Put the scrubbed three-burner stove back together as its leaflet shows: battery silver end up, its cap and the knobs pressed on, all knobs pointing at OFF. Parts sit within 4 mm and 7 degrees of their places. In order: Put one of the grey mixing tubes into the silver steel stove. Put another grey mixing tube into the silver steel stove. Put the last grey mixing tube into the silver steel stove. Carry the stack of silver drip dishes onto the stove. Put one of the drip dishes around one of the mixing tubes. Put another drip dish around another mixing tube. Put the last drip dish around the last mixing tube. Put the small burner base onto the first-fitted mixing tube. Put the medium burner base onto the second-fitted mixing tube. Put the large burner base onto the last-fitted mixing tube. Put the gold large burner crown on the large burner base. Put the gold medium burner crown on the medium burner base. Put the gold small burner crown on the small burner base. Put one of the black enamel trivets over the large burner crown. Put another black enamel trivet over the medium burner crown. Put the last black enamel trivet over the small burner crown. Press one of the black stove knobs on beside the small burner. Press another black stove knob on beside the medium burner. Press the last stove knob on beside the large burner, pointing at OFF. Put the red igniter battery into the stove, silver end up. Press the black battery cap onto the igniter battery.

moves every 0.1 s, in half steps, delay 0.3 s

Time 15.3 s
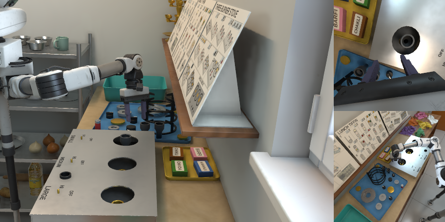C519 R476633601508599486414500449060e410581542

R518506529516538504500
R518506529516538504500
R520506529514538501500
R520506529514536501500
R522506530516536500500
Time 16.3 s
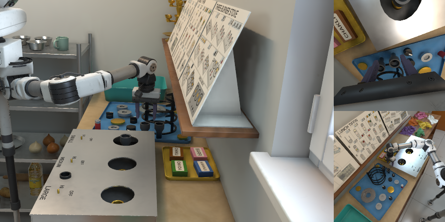C519 R485636616502599512401500514060e418588548

R528504529514536493500
R534506529512532495500
R545510527509526496500
R541510516507518496500
R523506508
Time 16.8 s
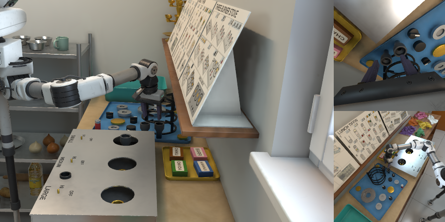C519 R492637624511597522411500545060e419590549

hold
hold
hold
R501528506
R503554513
R504562517
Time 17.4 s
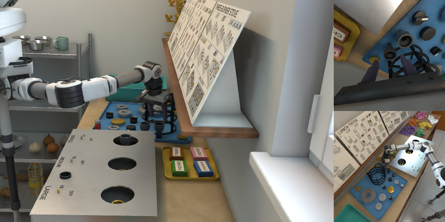C519 R498639627516596524416500554060e422592552

R505548514
R504526507
hold
hold
hold
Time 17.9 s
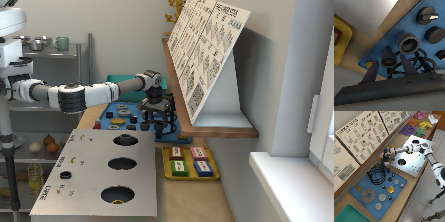C519 R499649629516596524416500554060e424597553

hold
R500500500500500500460
R500500500500500500460
R500500500500500500460
hold
R500500500500500500460
R500500500500500500490
R499496498500500500490
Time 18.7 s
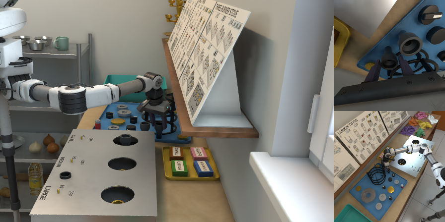C519 R499651630516596524416500554044e424597553

R493474488500498500490
R484448473500496500500
R470428454500488500500
R459422441500478500500
R446424434500470500500
R436432433500464500500
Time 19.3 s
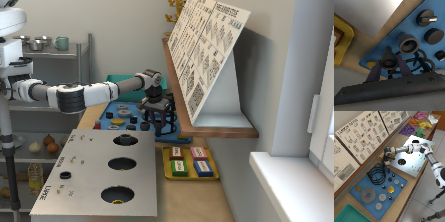C519 R498646627516596524415500553043e422595551

R421448434500462502500
R413466436500462502500
R404484438500462502500
R399494439500462502500
R398500437500460502500
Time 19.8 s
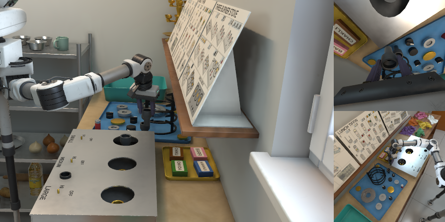C519 R484628611509596528405501530043e409590539

R403502432500460500500
R418502421500462500500
R437500409500462502500e428512473
R471500398499460504500e442472484
R503500392501462502500e466452496
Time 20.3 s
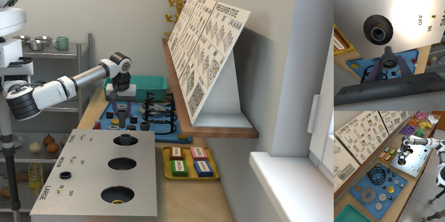C519 R459626595500596529400501497043e389595527

R528500390500464502500e487450503
R542500393500468500500e510452511
R549500397500476500500e523454516
R553502398500486500500e533474516
R553508400e537480517
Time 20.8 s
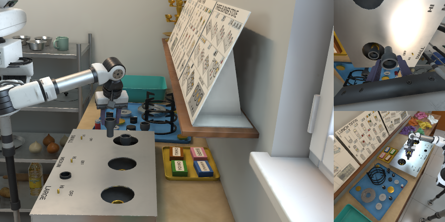C519 R454626570489595528406500465043e377590523

R548518402e533486516
R534528420
R520534443
R509526469
R505510489499500498500
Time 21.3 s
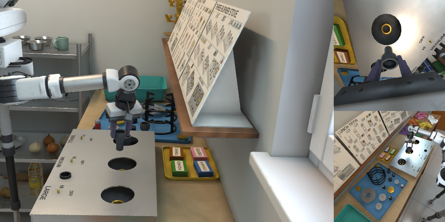C519 R466627544485595527411499454043e384582527

hold
hold
R498526500
R498552500
R498562500
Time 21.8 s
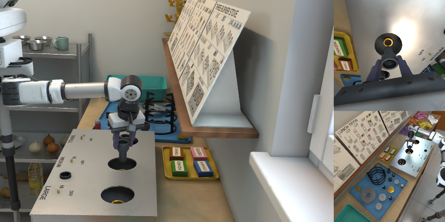C519 R468632536486596526411500454043e387585528

R500552498
R500538500
R500526500
R500518500
R500516498
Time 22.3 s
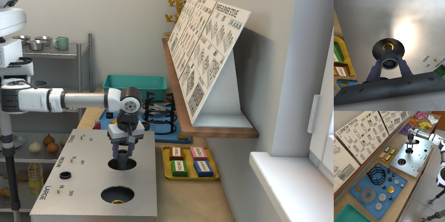C519 R468643536486595526411500454043e386590526

hold
R500504500
hold
hold
R500502500500500500517
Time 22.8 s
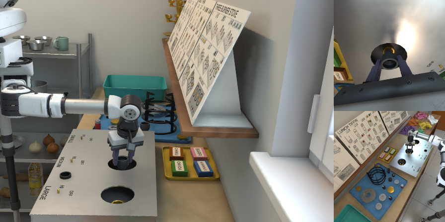C519 R468648535486596526411500454043e386592526

hold
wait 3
R500500500
R500484500
R500456500
R501428513498500500500
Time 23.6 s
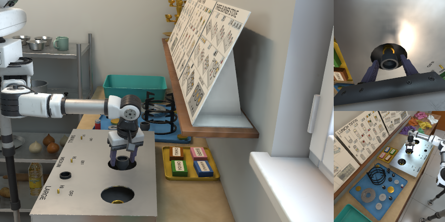C519 R468648535486596526411500454060e386592526

R503412532496500499500
R509424558495500497500
R513450583495500497500
R515478600493500496500
R517492609491500496500e522472518
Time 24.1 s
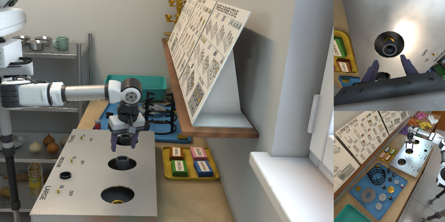C519 R469633539487596525411500454060e386586527

R517498609491500496500
R517500609493500496500
R517502609493500496500
R517502609491500496500
R517500609491500494500
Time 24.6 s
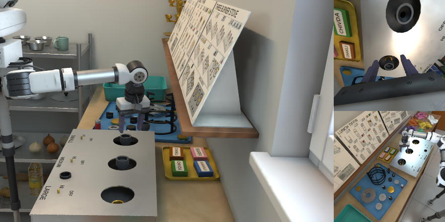C519 R473629565491598517411500454060e390579531

R517500609491500494500
R517502609491500496500
R517502609491500496500e561496547
R518500607493500494500e563510548
R518502607493500494500e563506556
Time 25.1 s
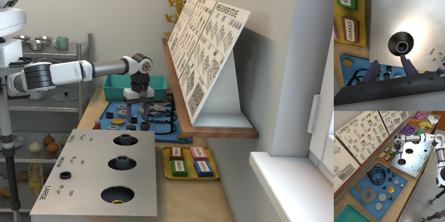C519 R477629593495599509411500454060e402574539

R516512605493500496500
R516530598493500496500
R511548573495500497500
R506558543
R504546517
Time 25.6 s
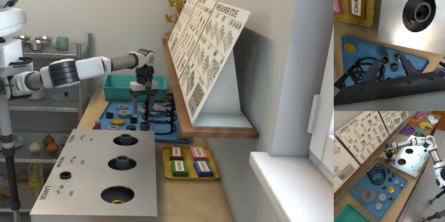C519 R481630620498600502411499454060e417574553

R501524504
hold
hold
hold
R500500500
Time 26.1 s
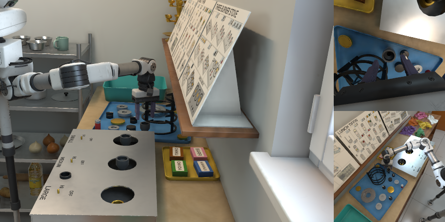C519 R483641628500600500411500454060e424578560

R500504500
R502526499
R503548497
R502554499
R502542500
R500524500
hold
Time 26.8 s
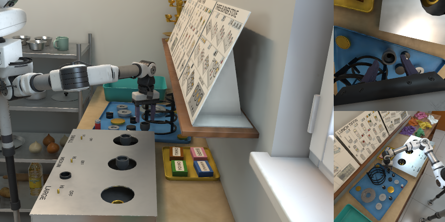C519 R483645628500600500411500454060e425580559

hold
hold
hold
R500500500500500500460
R500500500500500500460
R500500500500500500460
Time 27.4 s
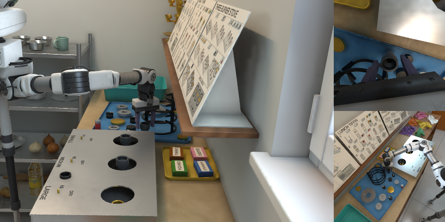C519 R483651628500600500411500454060e425583559

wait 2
R500500500500500500460
R500494500500500500490
R499468498500500500490
R499434494500500498490
R497408479
